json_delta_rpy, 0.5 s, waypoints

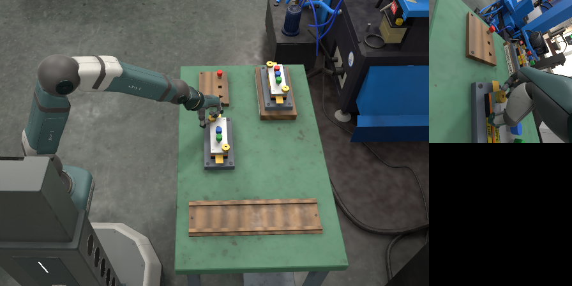R 323 -494 55, -18 -20 -96, 74 -68 0, 20, tips 16 22 106, 17 71 107, 7 43 74. Base. Camera -611 -500 1171, 60 0 -80, 1 -100 1

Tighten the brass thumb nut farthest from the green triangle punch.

{"arm": {"position": {"x": 0.6, "y": -1.2, "z": 1.2}, "rotation": {"roll": -6.7, "pitch": 6.2, "yaw": 10.2}, "grip": 0.14, "thumb": {"thumb_x": 1.0, "thumb_y": 4.0, "thumb_z": 0.0}, "index": {"index_x": 1.0, "index_y": -5.0, "index_z": 0.0}, "middle": {"middle_x": 0.0, "middle_y": 0.3, "middle_z": -0.8}}, "base": {"forward": -0.1, "left": 0.0, "turn_left": 0.0}}
